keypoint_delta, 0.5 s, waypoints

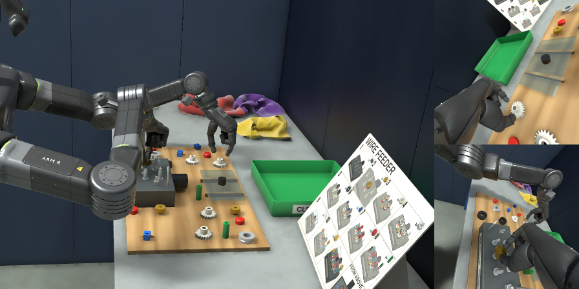R -144 650 1480, 0 100 0, 37 0 93, 4, tips 15 34 124, 16 61 125, 7 45 62, -10 43 56, -22 42 51. L 66 701 1683, 0 100 0, -92 0 39, 17, tips 15 -24 124, 15 -69 125, 6 -44 74, -10 -40 66, -22 -39 59. Base. Camera 762, 3 38 93, 100 -8 0

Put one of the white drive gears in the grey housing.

R500501498502500505499500497t501513496i502488496m500500500r500500500l500500500 L500500500496499502504499499t500500500i499500500m500500500r500500500l500500500 B500500500
